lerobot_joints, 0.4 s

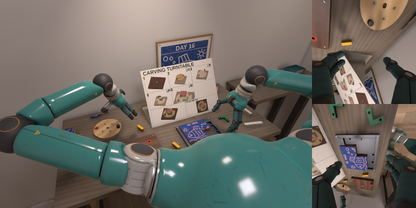R joints 95 77 -42 136 -77 84 66, 379 -124 944, 9 32 -94, -95 -27 -18, 105, tips 0 -62 146, 12 60 147, -12 60 147. L joints 92 109 -55 126 -81 60 82, 489 311 956, 43 -21 -88, 75 63 22, 93, tips 0 56 146, 12 -54 147, -12 -54 147. Torso joints 376. Base. Camera -184 195 1471, 80 -3 -59, -7 -100 -4
{"right_j1.pos": 94.5, "right_j2.pos": 76.7, "right_j3.pos": -41.7, "right_j4.pos": 135.7, "right_j5.pos": -76.9, "right_j6.pos": 83.7, "right_j7.pos": 66.1, "right_grip.pos": 84, "right_thumb_x.pos": 0.0, "right_thumb_y.pos": -62.0, "right_thumb_z.pos": 146.0, "right_index_x.pos": 11.5, "right_index_y.pos": 60.5, "right_index_z.pos": 146.9, "right_middle_x.pos": -11.5, "right_middle_y.pos": 60.4, "right_middle_z.pos": 146.9, "left_j1.pos": 91.5, "left_j2.pos": 109.3, "left_j3.pos": -54.9, "left_j4.pos": 125.5, "left_j5.pos": -80.8, "left_j6.pos": 60.2, "left_j7.pos": 82.0, "left_grip.pos": 73, "left_thumb_x.pos": 0.0, "left_thumb_y.pos": 55.7, "left_thumb_z.pos": 146.0, "left_index_x.pos": 11.5, "left_index_y.pos": -53.8, "left_index_z.pos": 147.1, "left_middle_x.pos": -11.5, "left_middle_y.pos": -53.9, "left_middle_z.pos": 146.9, "t1.pos": 376.4, "forward.pos": 0.0, "left.pos": 0.0, "turn_left.pos": 0.0}

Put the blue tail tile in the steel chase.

{"right_j1.pos": 82.4, "right_j2.pos": 94.6, "right_j3.pos": -36.0, "right_j4.pos": 133.5, "right_j5.pos": -75.6, "right_j6.pos": 79.5, "right_j7.pos": 13.7, "right_grip.pos": 86, "right_thumb_x.pos": 0.0, "right_thumb_y.pos": -63.5, "right_thumb_z.pos": 145.9, "right_index_x.pos": 11.5, "right_index_y.pos": 62.1, "right_index_z.pos": 146.7, "right_middle_x.pos": -11.5, "right_middle_y.pos": 62.1, "right_middle_z.pos": 146.7, "left_j1.pos": 85.8, "left_j2.pos": 119.8, "left_j3.pos": -58.0, "left_j4.pos": 120.2, "left_j5.pos": -82.1, "left_j6.pos": 55.4, "left_j7.pos": 91.0, "left_grip.pos": 75, "left_thumb_x.pos": 0.0, "left_thumb_y.pos": 56.6, "left_thumb_z.pos": 145.9, "left_index_x.pos": 11.5, "left_index_y.pos": -54.8, "left_index_z.pos": 147.0, "left_middle_x.pos": -11.5, "left_middle_y.pos": -54.9, "left_middle_z.pos": 146.8, "t1.pos": 376.2, "forward.pos": 0.0, "left.pos": 0.0, "turn_left.pos": 0.0}
